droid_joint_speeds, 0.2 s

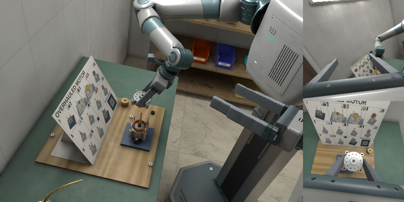R joints 72 38 -94 134 -131 107 129, 496 -209 1029, 36 -26 -90, -58 -82 0, 72. L joints 30 27 24 143 -85 85 -15, 461 189 1391, 48 -87 -7, -85 -45 -27, 128. Torso joints 875. Base. Camera 840 540 1783, -34 -65 -68, -93 35 13

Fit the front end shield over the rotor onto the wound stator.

[0.40, -0.33, -0.49, -0.18, 0.10, -0.36, 0.20, 0.51, -0.01, 0.00, 0.00, 0.01, 0.00, 0.00, 0.00, 0.00, 0.003, 0.000, 0.000, 0.00]
